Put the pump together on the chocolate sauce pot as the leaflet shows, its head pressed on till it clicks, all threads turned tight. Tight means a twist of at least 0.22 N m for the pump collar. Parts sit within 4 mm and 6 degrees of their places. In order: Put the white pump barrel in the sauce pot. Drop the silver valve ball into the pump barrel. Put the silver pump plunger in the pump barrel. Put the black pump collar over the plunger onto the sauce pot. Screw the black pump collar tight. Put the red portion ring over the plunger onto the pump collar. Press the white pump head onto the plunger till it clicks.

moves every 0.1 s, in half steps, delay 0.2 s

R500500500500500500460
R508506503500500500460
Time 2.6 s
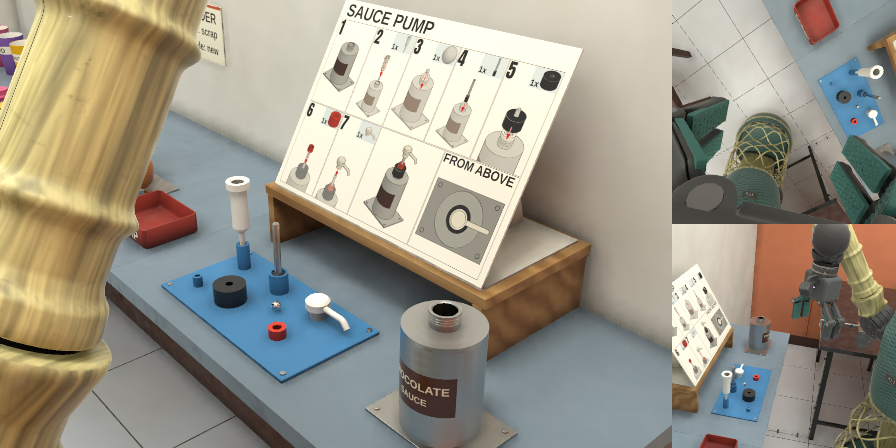C526 R403545487499600500599501485112e481486396

R523518509500500500460
R541534519500500500460
R559546526
R569554530e545530512
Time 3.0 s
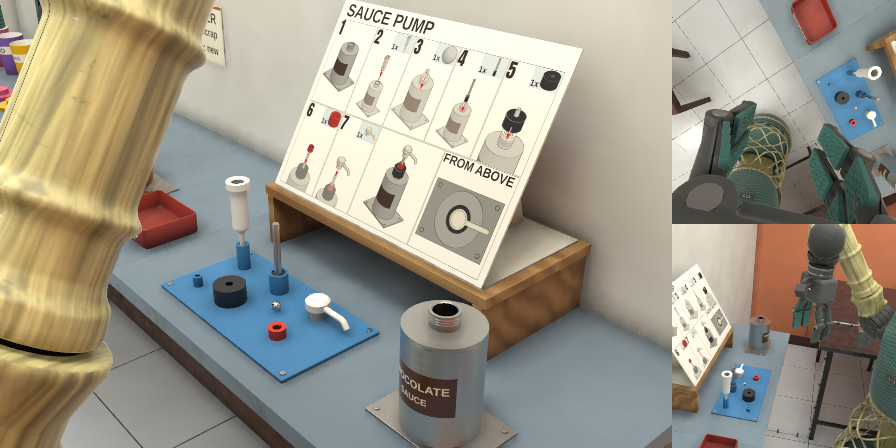C526 R408549489499600500599501485056e484488396

R573556531e547534513
R573558532e544532510
R572558530e541530510
R573558532e538530510
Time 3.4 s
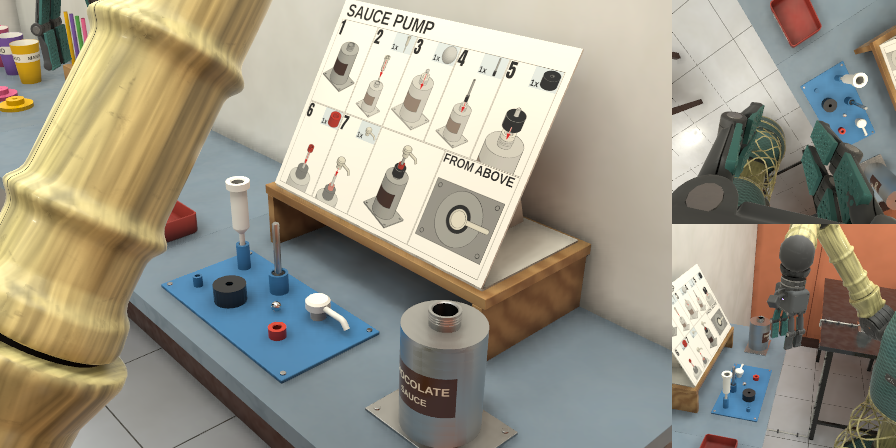C526 R424562496499600499599501485055e494495399

R573558532e537532512
R572558533501500499500e537534512
R571560531e534534511
R571562532e532534510
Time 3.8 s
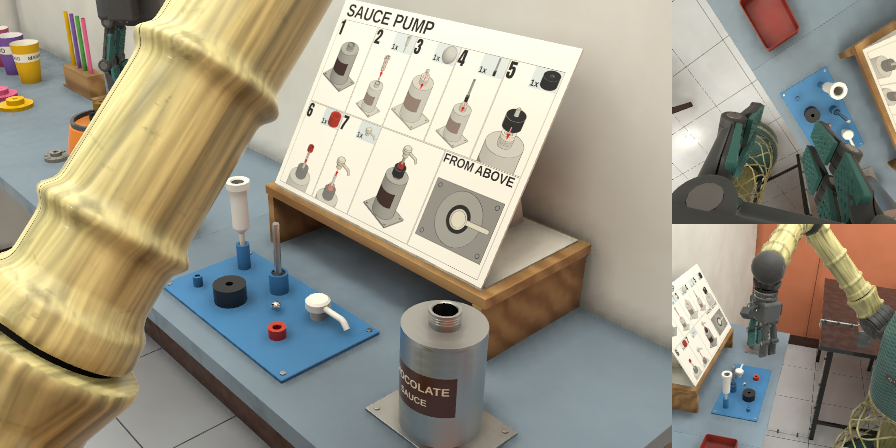C526 R440575503499600500599501485055e503502401

R569562530e531534511
R563562527e528534511
R554560523e524532513
R538550516
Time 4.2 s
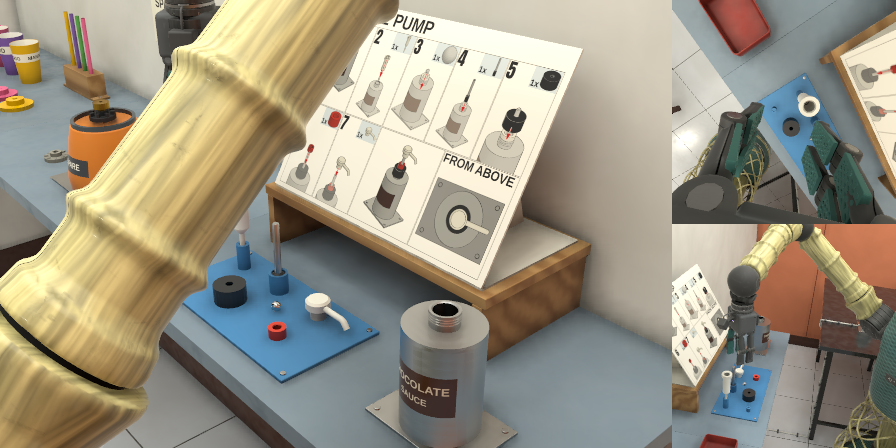C526 R456589510499600499599501485055e510510404

R520536509
R507520504
hold
hold
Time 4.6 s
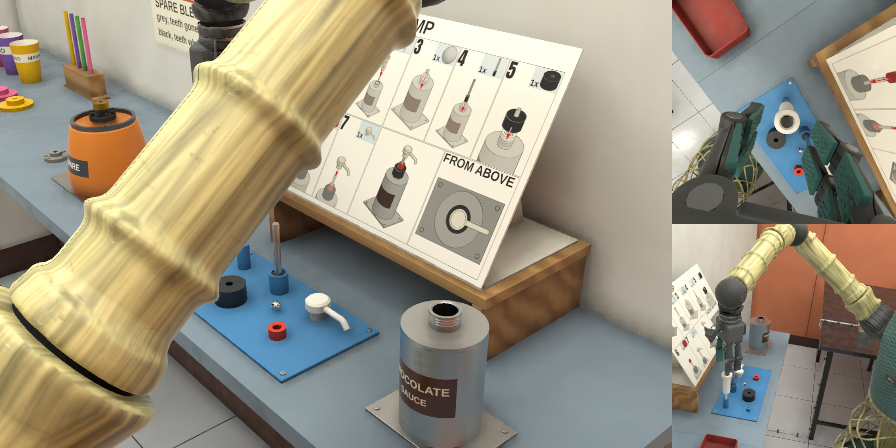C526 R462598512499600500599500485055e512514406

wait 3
R497498500
hold
hold
R499502499
R501514499
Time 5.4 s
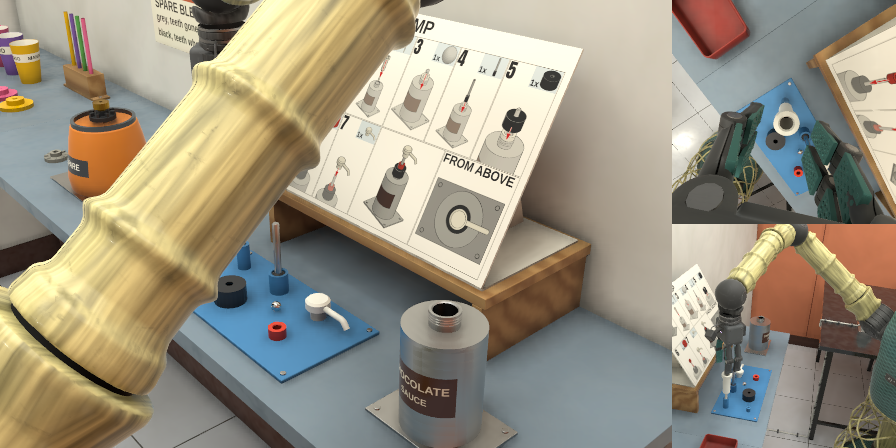C526 R461598512500600500599500485055e512513406

R504526499
R504534499
R501534499e510516507
R500528497
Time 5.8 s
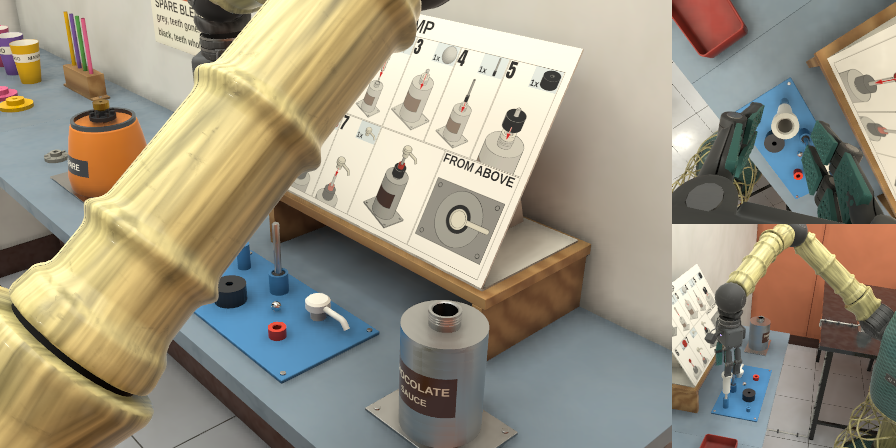C526 R462603512500600500599500485055e513515406

R500522500
R500510500
hold
hold
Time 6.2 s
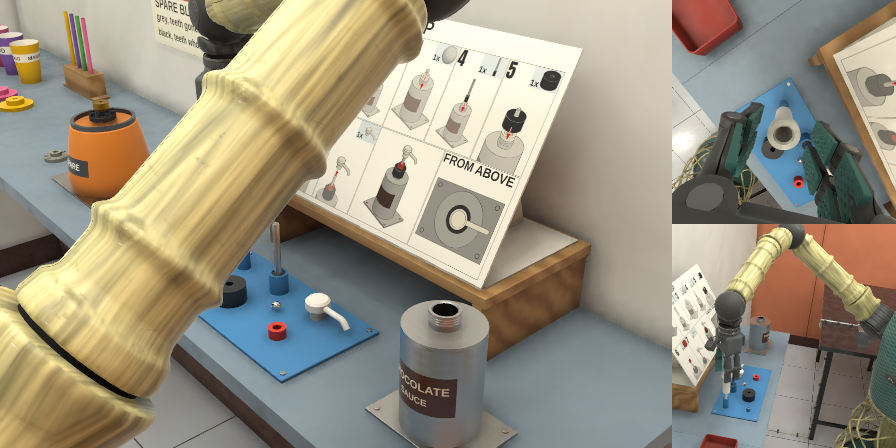C526 R462608512500600500599500485055e514517408

R500500500500500500474
hold
hold
hold
hold
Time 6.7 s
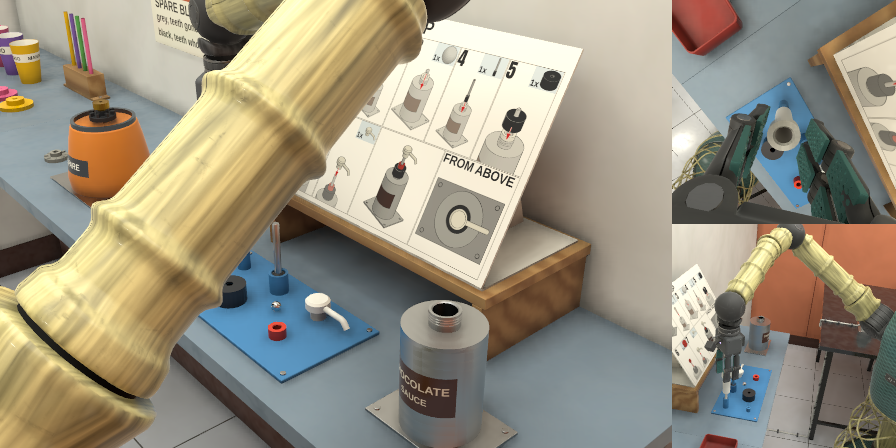C526 R462608512500600500599500485032e514517408

hold
Re489488497
Re467464496
Re451448495
Re445446495
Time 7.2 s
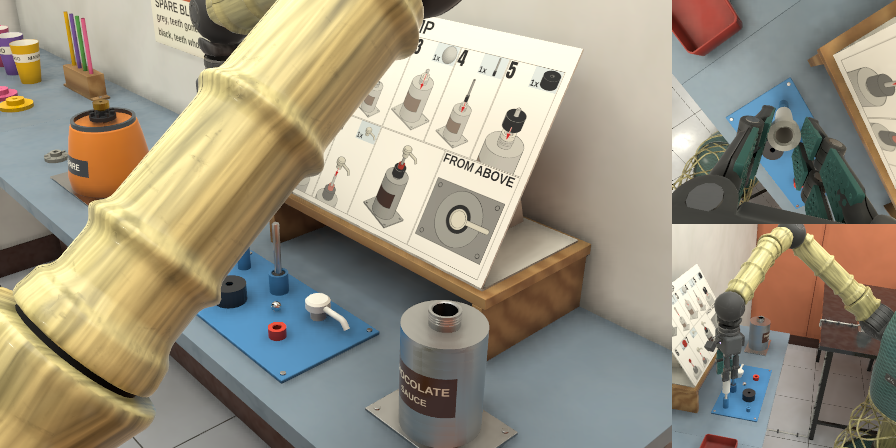C526 R463608512499600500599501485032e511513407

Re442450495
Re439452495
Re436454498
Re436458498
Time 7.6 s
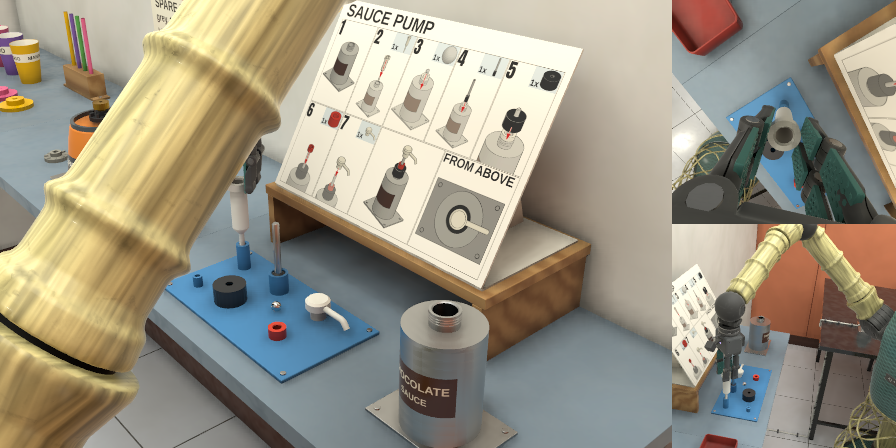C526 R462608512499600500599500485032e498502406

R500498500e435460500
Re432464500
R500498500e431466501
Re431470504
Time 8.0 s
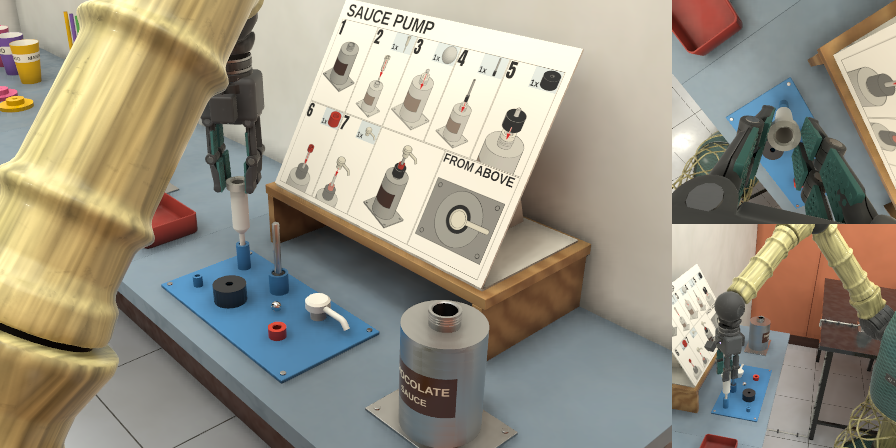C526 R462608512499600500599501485032e484494406

Re431474504
Re431478504
R500498500e429480505
Re429484505
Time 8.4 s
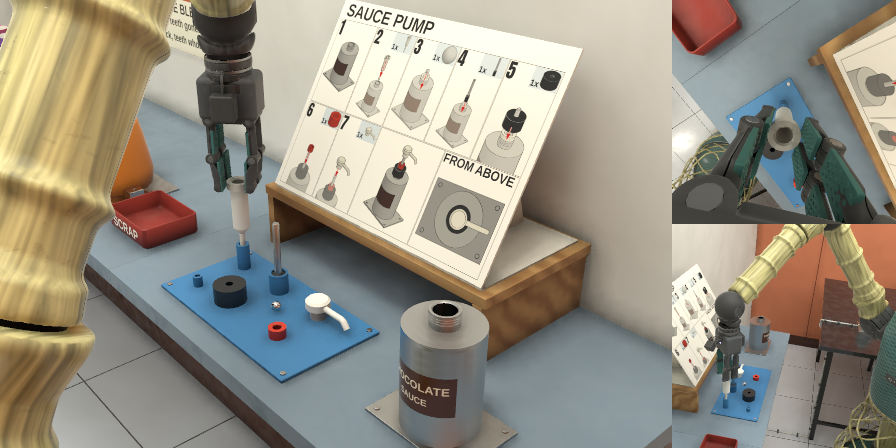C526 R462608512499600500599501485032e469488407

Re429488508
R500498500e431490507
R500482500e451488498
R499460499
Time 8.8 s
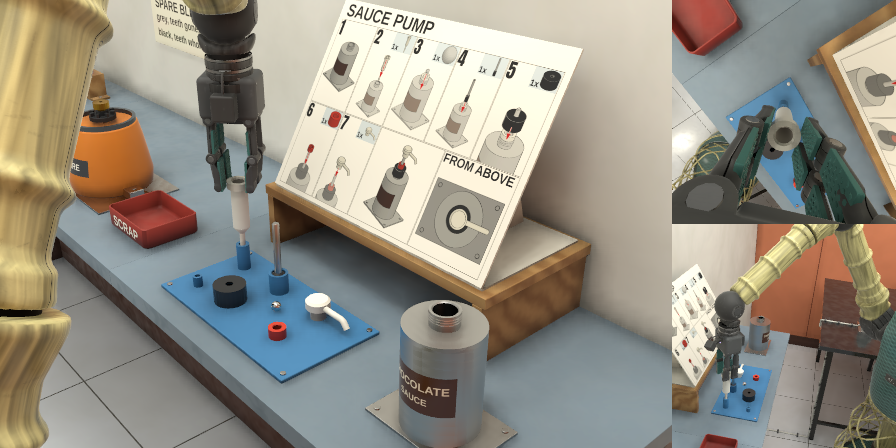C526 R462608512499600500599501486032e454485409

R500434497
R501416496
R510410484
R523414466
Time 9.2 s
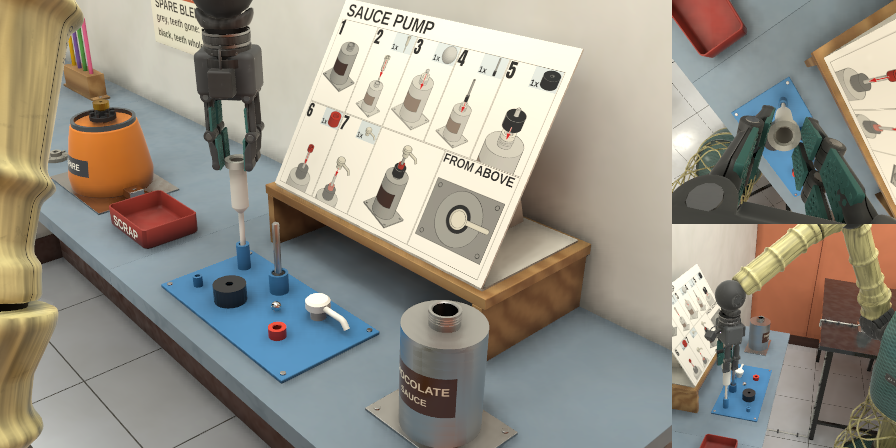C526 R462595511500600500599500485032e451481404

R538430445
R550446431
R556462425
R557472421
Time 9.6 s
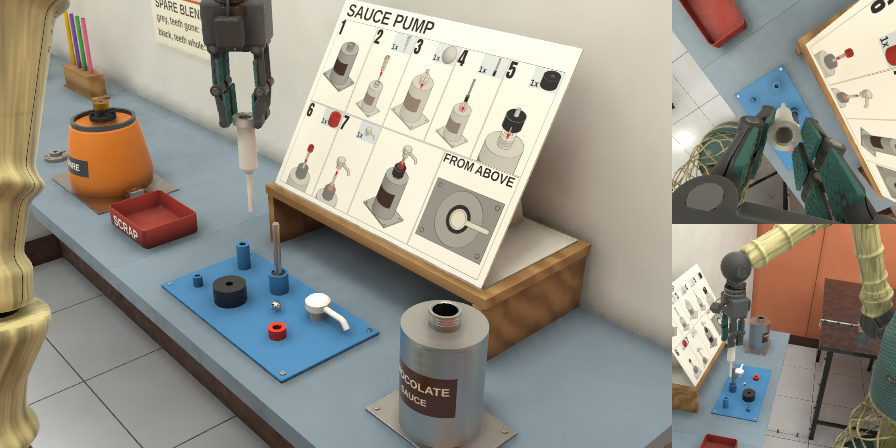C526 R470579501500600500599500486032e454475389

R558480417
R558484417
R551488430
R540494446e490488462
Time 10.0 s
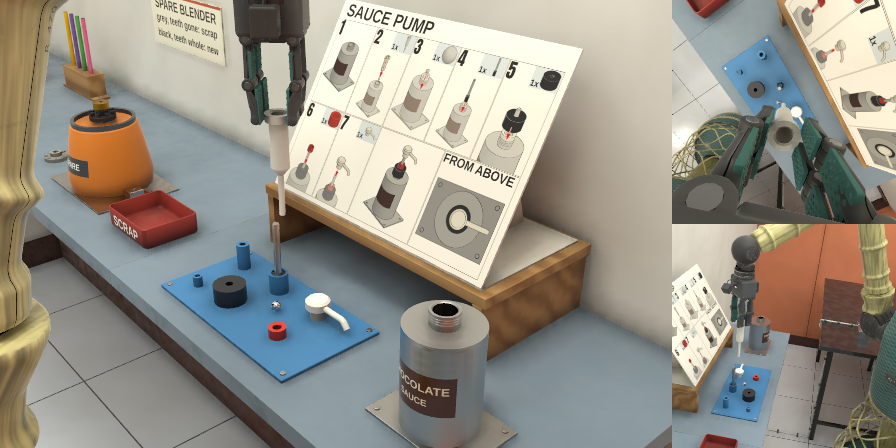C526 R483573483499600500599501486032e460470372

R533496454e425484490
R533492451499502499500e378484511
R544486437e366490518
R556486423e383496515
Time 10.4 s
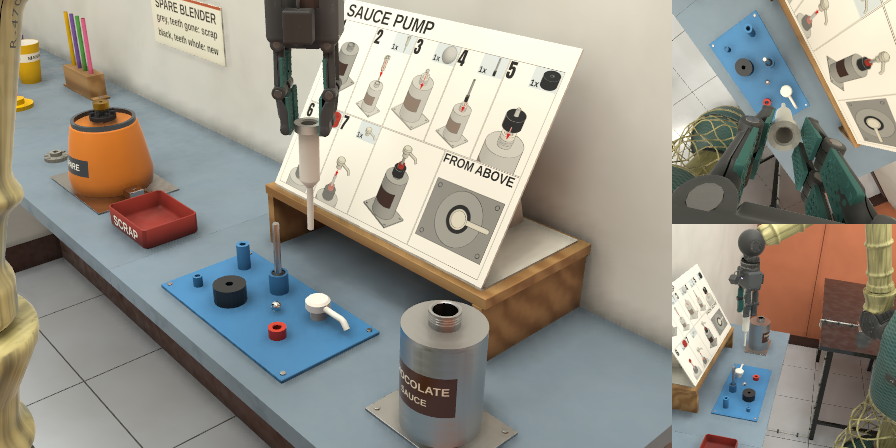C526 R492572471499600500599501485032e448467368

R561488417e414502509
R560488415e439502507
R558488417e456502504
R560490418499500499500e470502504
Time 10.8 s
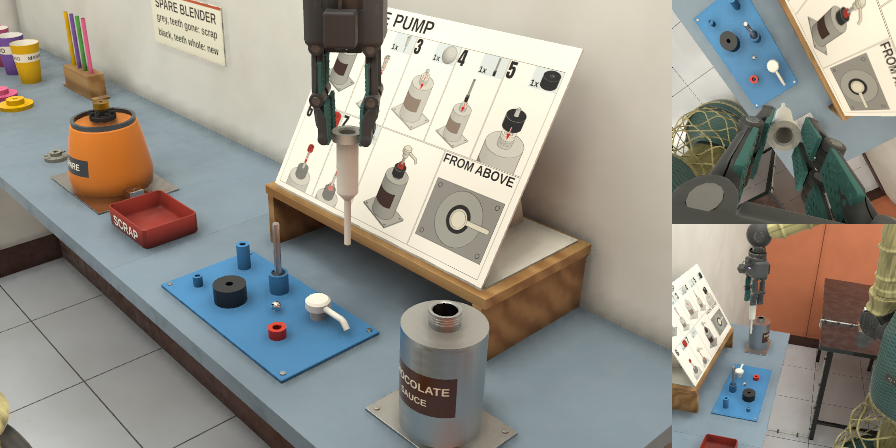C526 R504569453499600500599501485032e429467369

R560494418e474506514
R560494418e476508521
R554496424e480510531
R546500435e480514542
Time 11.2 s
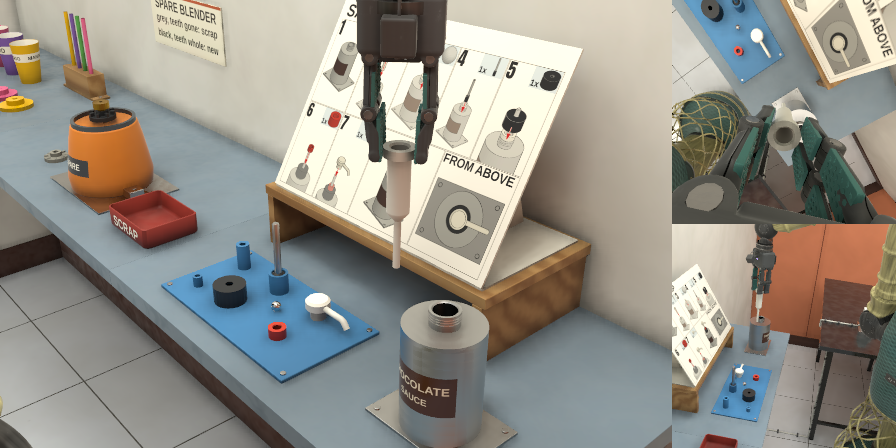C526 R518567435499600501599501485032e423467371

R531506455e486514542
R519510476e497508525
R507506490e501502510
Re500500503
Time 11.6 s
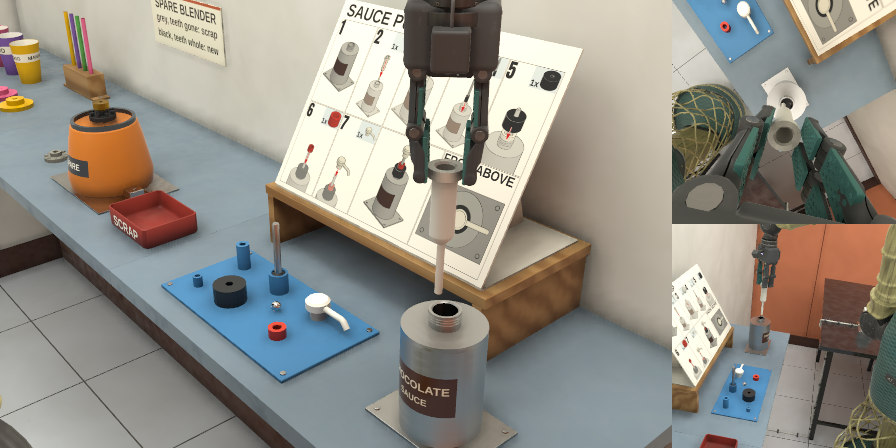C526 R525568425500600500599500485032e421469378

hold
hold
hold
R503518503
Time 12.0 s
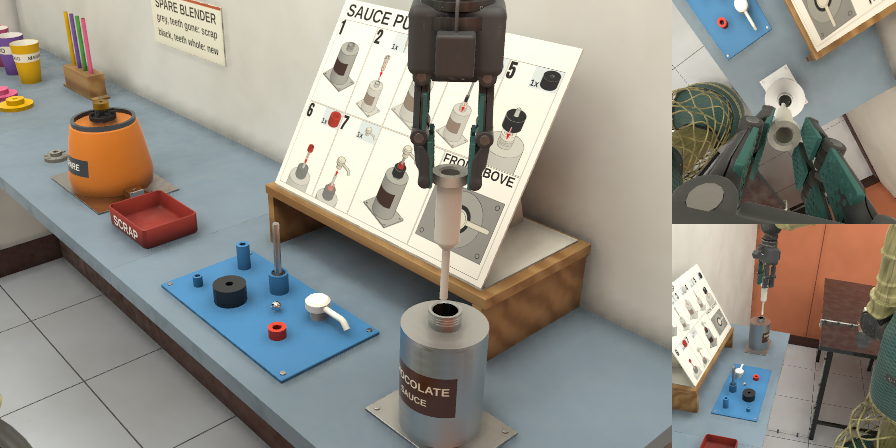C526 R525568424500600500599500485032e421469378

R503540506
R504562507e521506521
R501574504e524506524
R499568501e524506521
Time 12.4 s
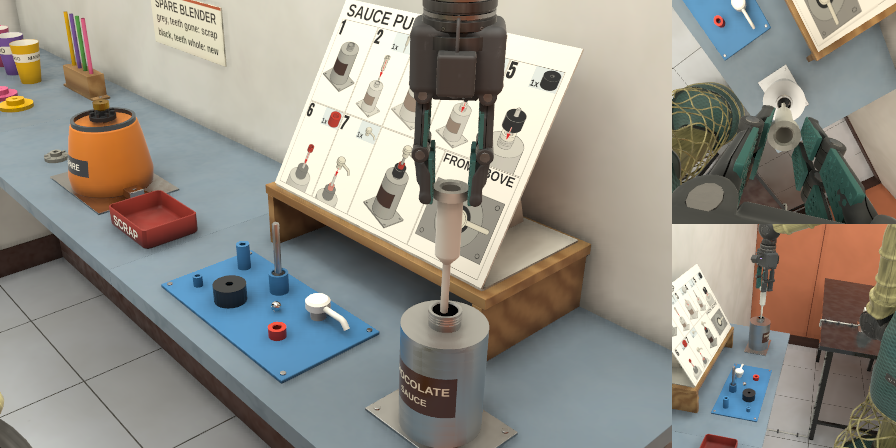C526 R526576425500600499599500485032e424470381

R499560499e521504518
R500552500e521504516
R500550500e523506514
R500550500e521506516
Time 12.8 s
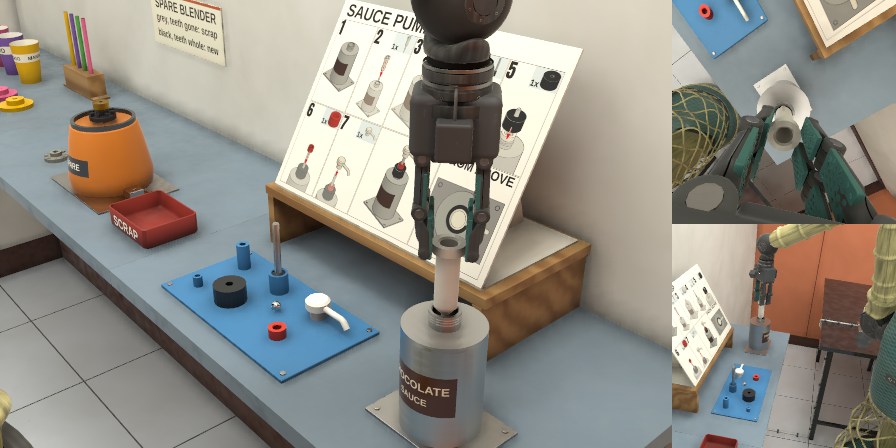C526 R526591425500600500599500485032e429471385

R499548501e521506516
R499540501e518504513
R500530500e516504510
R500524500e513504507
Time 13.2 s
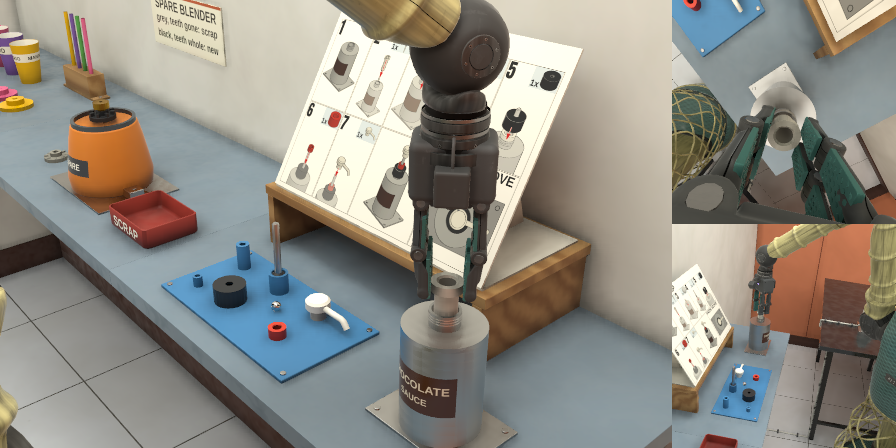C526 R526601425500600500599500485032e434473389

R500518500e510502507
R500510500e504500504
Re501500501
hold
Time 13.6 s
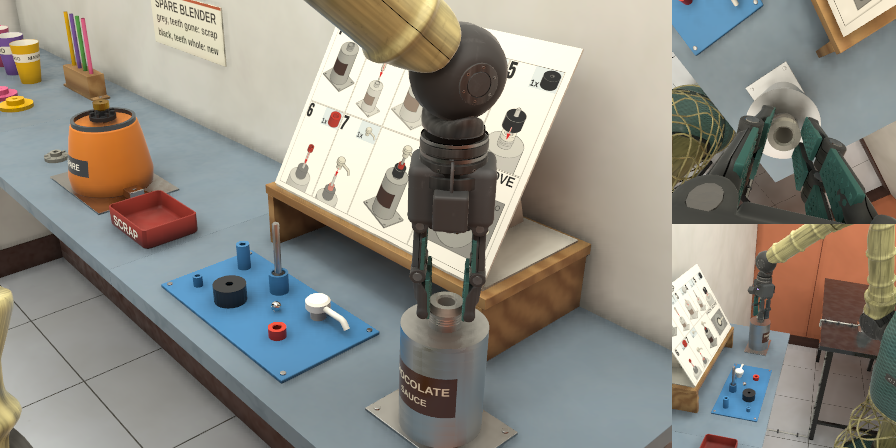C526 R526605425500600500599500485032e436473390

hold
R500500500
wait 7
R500500500500500500514
hold
hold
hold
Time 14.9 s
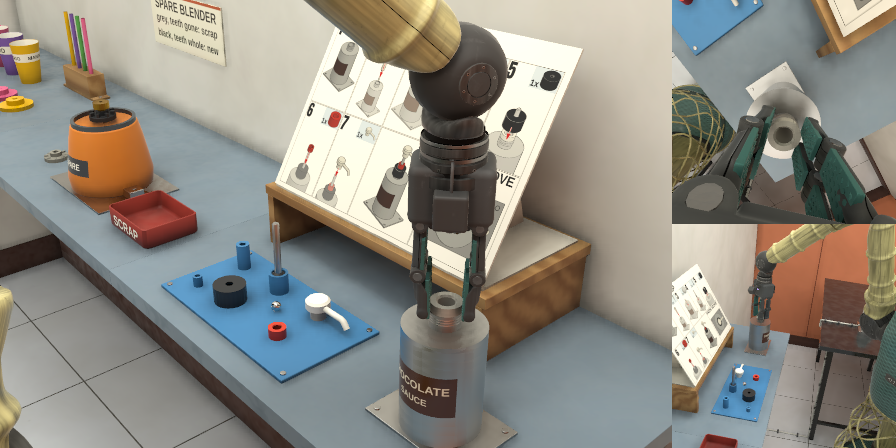C526 R526605425500600500599500485040e436473390

R497494500
R497478503
R491462508500500500490
R472462528
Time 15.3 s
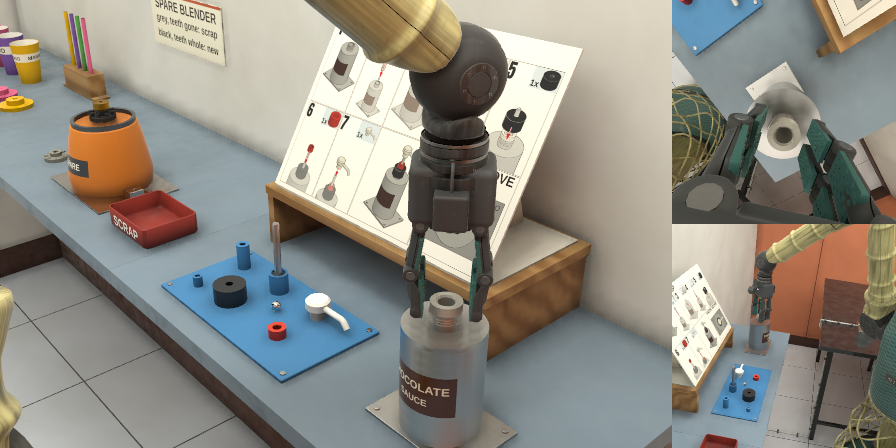C526 R526604425500600500599500485046e435473389

R453474549
R440498568e449514525
R437520573e455520537
R435530573e460520537
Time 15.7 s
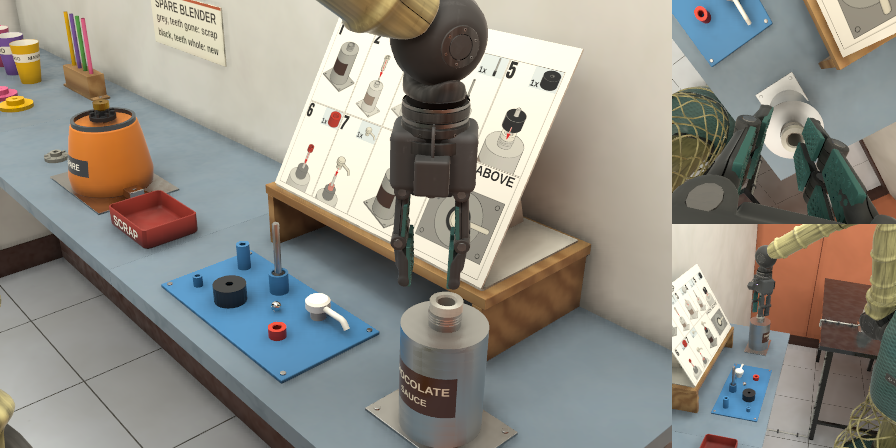C526 R519597433500600500599500485036e425474391

R435530573e463520534
R433530572e463522534
R435532573e483512520
R435532573e496506513
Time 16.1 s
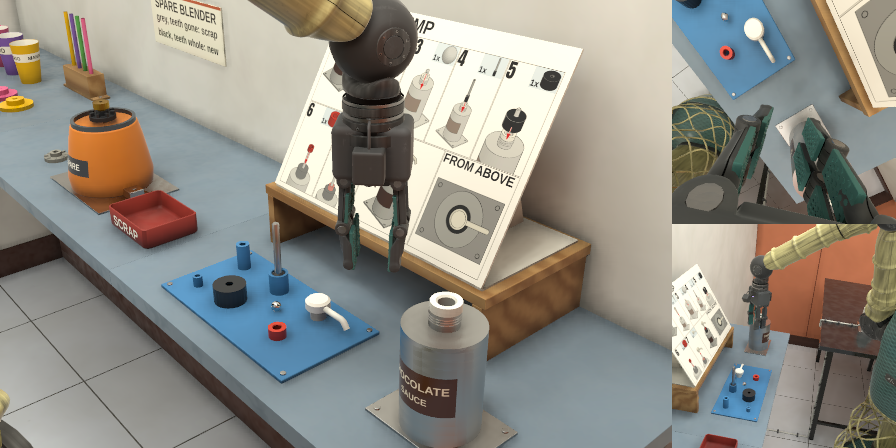C526 R504604450500600499599500485036e416479400

R435530573e506502509
R433530575e504506513
R435532573e498512521
R439540569e510512524
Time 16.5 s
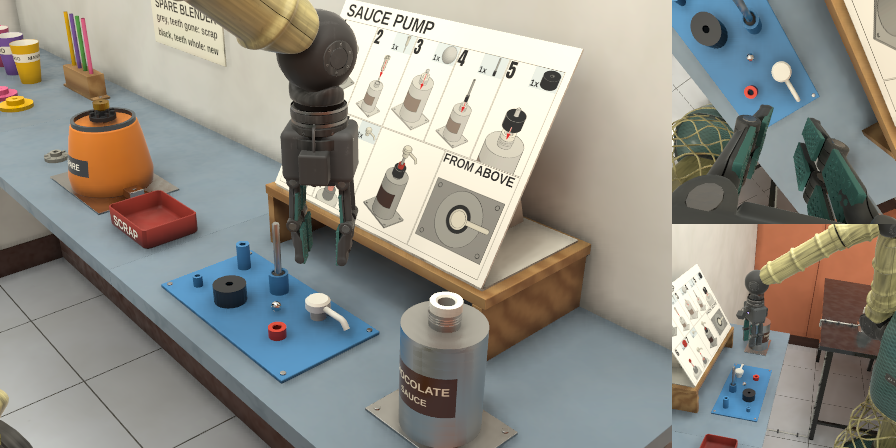C526 R490611466500600499599500485036e415481403

R446552562e514518531
R464566541e514524540
R481574521e518524541
R494558508e520518531
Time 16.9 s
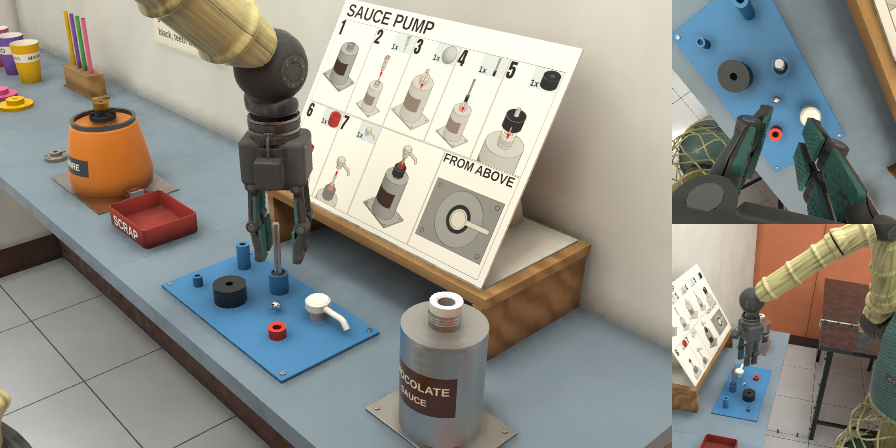C526 R477621480500600499599500485036e416486411

R500536500
R501516499
hold
hold
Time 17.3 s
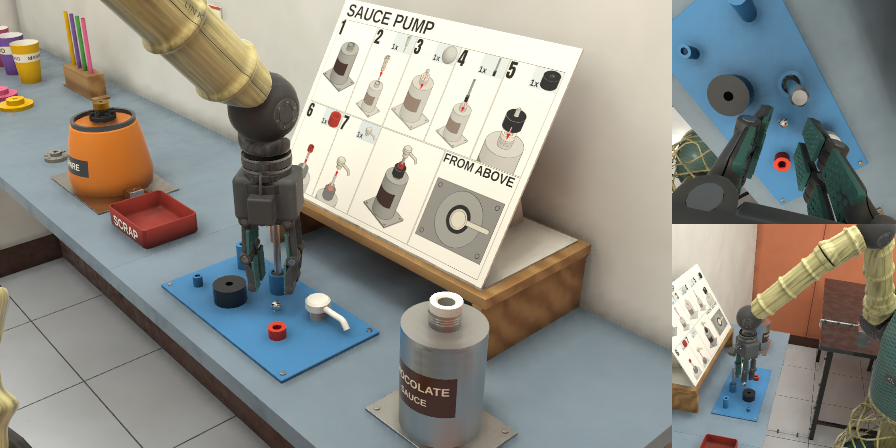C526 R476632481499600499599500485036e419489416

R499500499501500499488
R499512499
R499524499
R500530500
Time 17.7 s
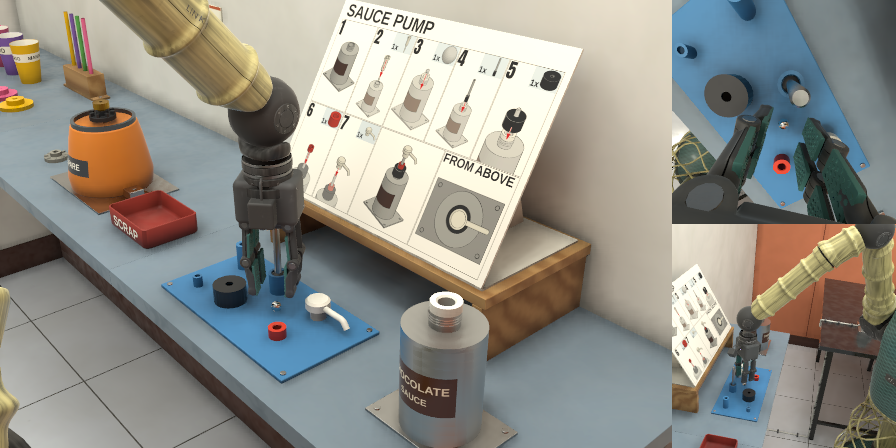C526 R476633481500600500599500485031e419489416

R500530500
R499524499
R499518499
R500510500
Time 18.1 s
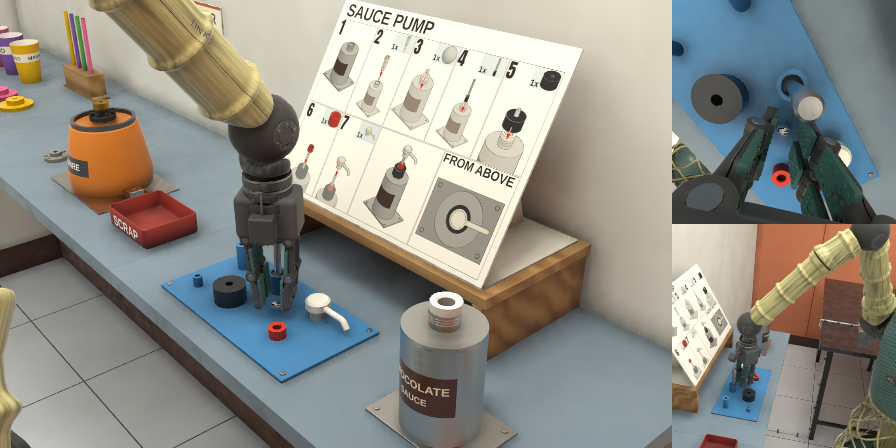C526 R476639481500600500599500485024e422492420

hold
hold
R500500500500500500485
R500500500
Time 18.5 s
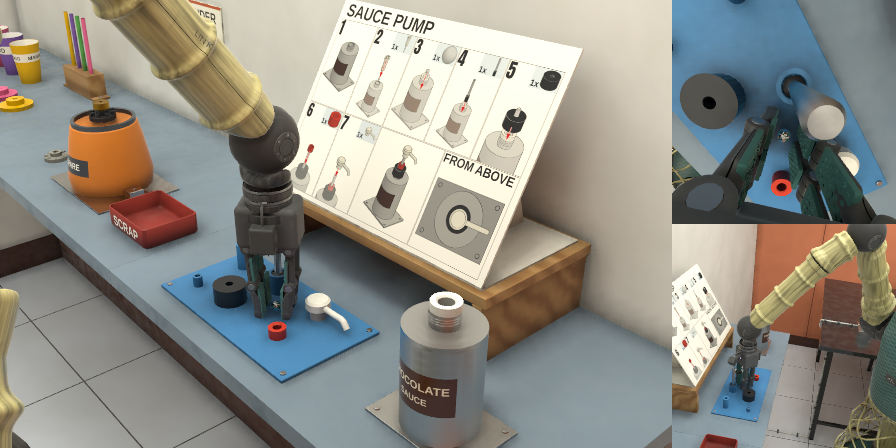C526 R476641481500600500599500485024e423492420

hold
hold
hold
hold
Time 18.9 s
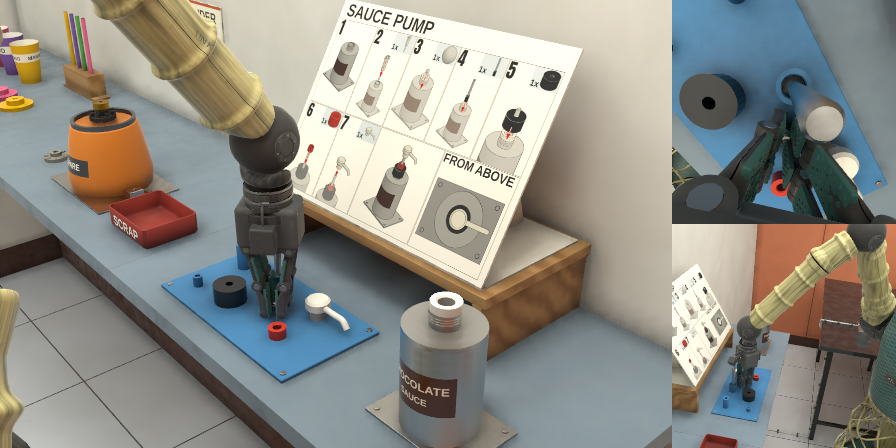C526 R476641481500600500599500485009e423492421

R499478499
R501454496
R516432482e485472462
R530424465e492464449
R546432449e510462445
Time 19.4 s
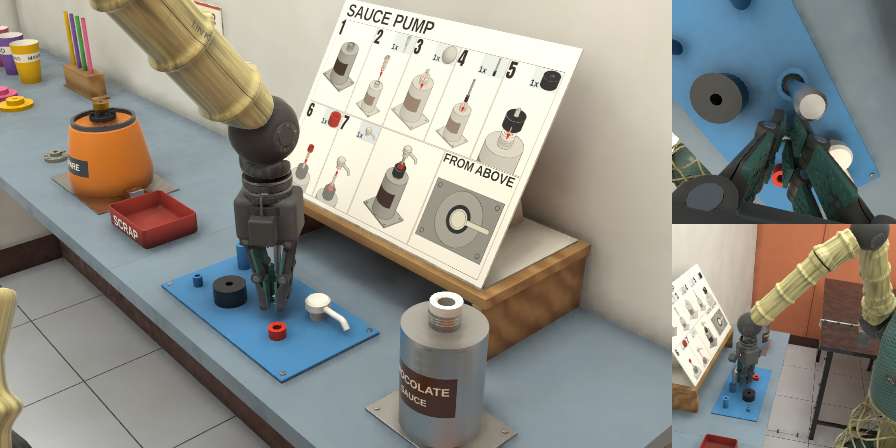C526 R476634480500600500599500485009e420488415

R557446435e524464448
R564454428e527468451
R564454428e527470451
R564454428e527472451
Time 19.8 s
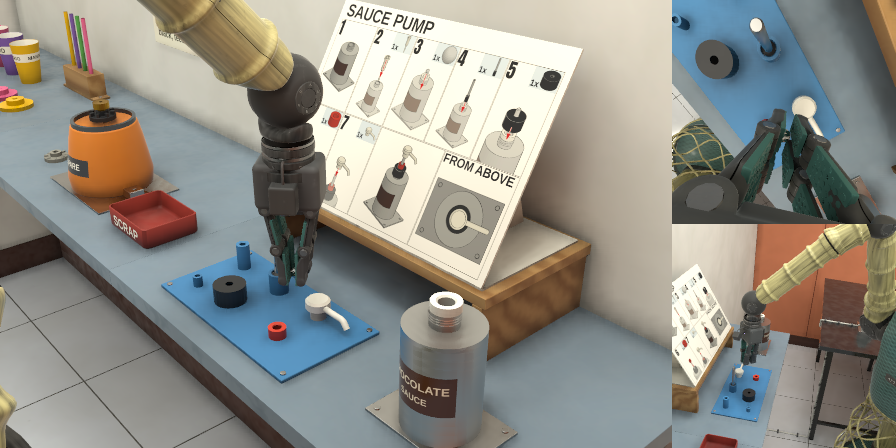C526 R487620468500600501599500485009e424480403

R564454428e526476452
R564456428e526478452
R564456428e523480452
R564456428e521482453
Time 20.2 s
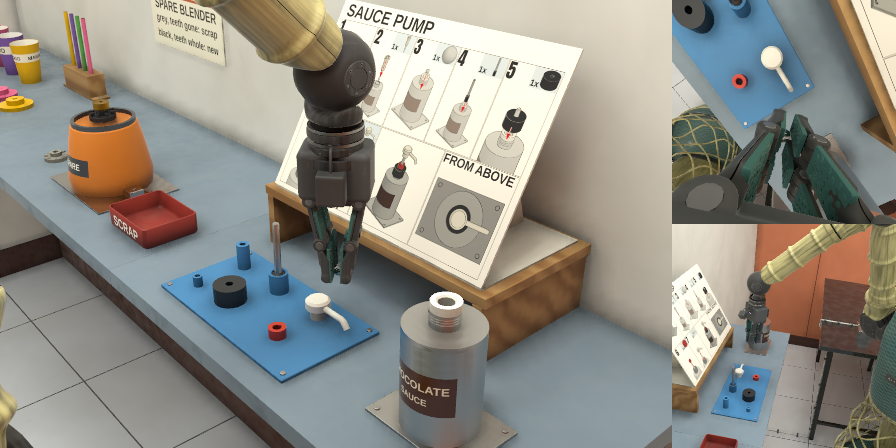C526 R502610453500600501599501485009e431474391

R564456428e523482455
R564456428e509490472
R561462431e487502504
R550488445e489510528
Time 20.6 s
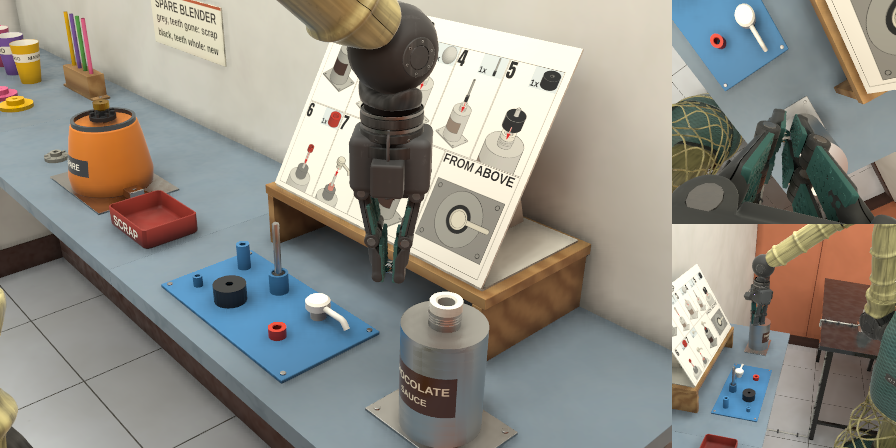C526 R516600437500600501599501485009e435470381

R536516462e500514540
R520530480e501516541
R506526494e498516535
R499512501e496510521
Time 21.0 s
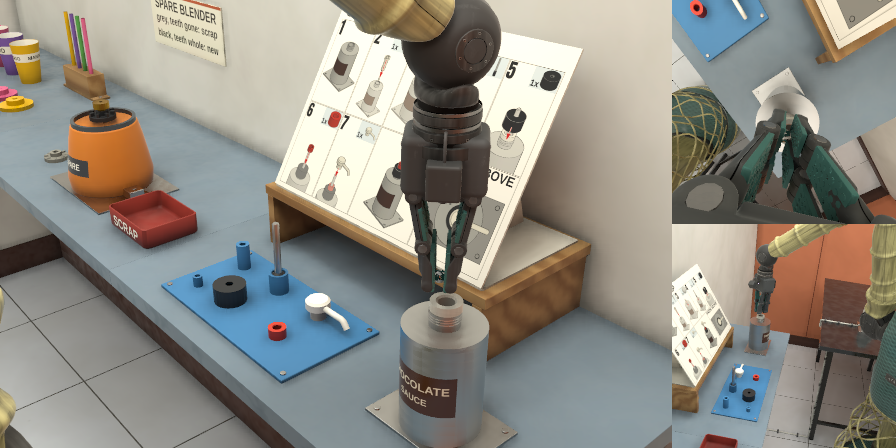C526 R526600426500600501599501485009e435472387

Re497504508
hold
hold
R499500499500500500516
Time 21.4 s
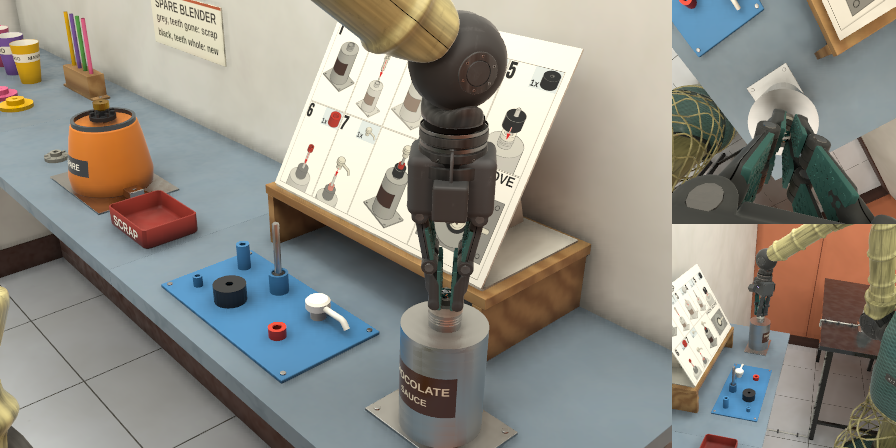C526 R526602426500600500599500485009e435473390

hold
hold
hold
R497496503
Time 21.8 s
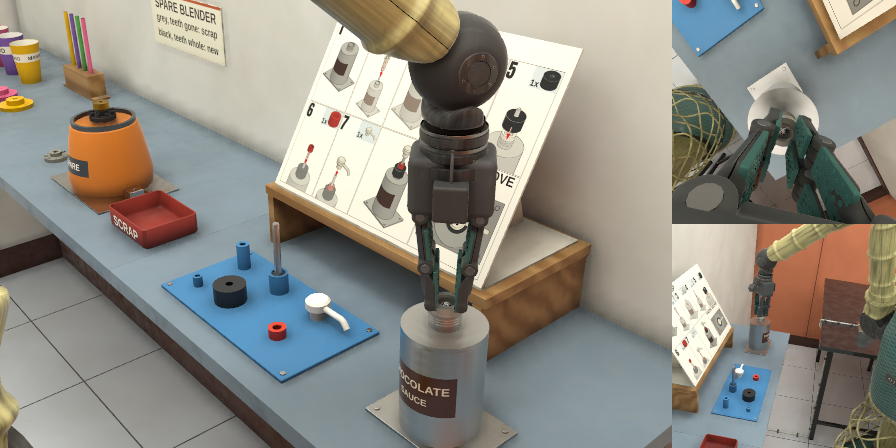C526 R526602425500600500599500485025e435473389

R493484510
R484472524500500500507
R464476549
R449488573e450516529
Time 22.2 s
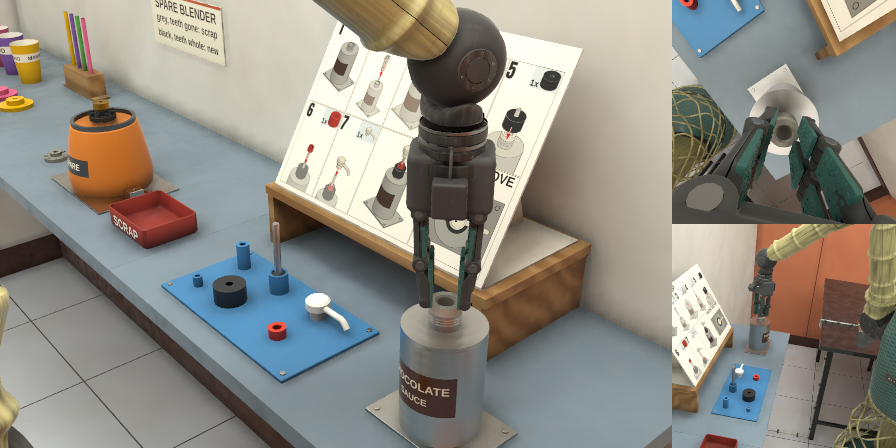C526 R525600427500600500599500485025e432473389

R442498586e450522538
R439506589e456522538
R439510589e460522537
R440512590e463524537
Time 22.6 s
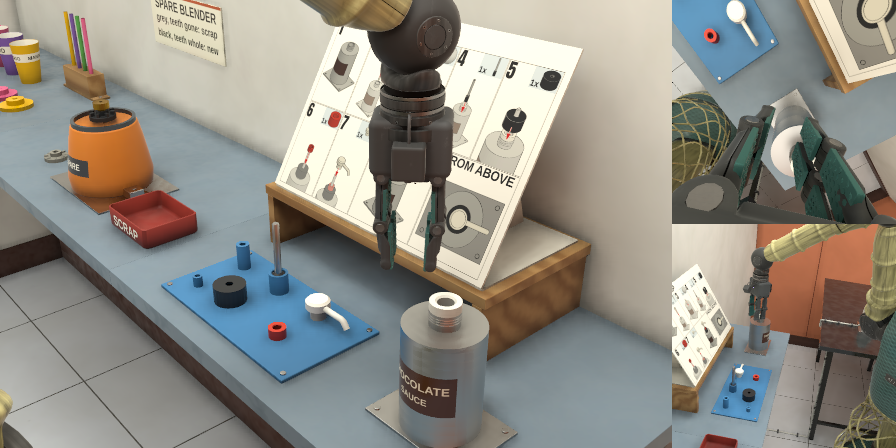C526 R514598443500600500599500485032e421477397

R439514589e481516524
R439516589e497508514
R440514587e507506513
R439514589e508508514
